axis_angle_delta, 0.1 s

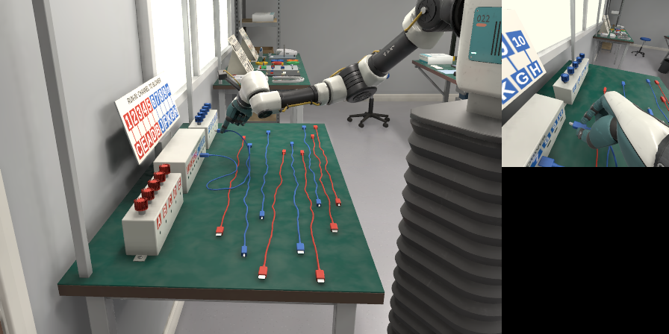R 382 -688 112, 44 -28 -86, -53 -85 0, 1, tips 16 36 125, 16 58 125, 6 45 63, -10 43 56, -22 42 51. Base. Camera 931 632 507, -41 -84 -35, -90 44 -1

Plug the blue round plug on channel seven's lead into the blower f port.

position: 0.1 0.0 0.0; rotation: -0.42 0.91 -0.04 0.1; gripper: 0.0; thumb: 0.1 1.1 -0.4; index: 0.1 -1.0 -0.4; middle: 0.0 0.0 0.0; ring: -0.1 0.0 0.0; little: 0.1 -0.1 0.1
base: -1.6 -2.8 0.1
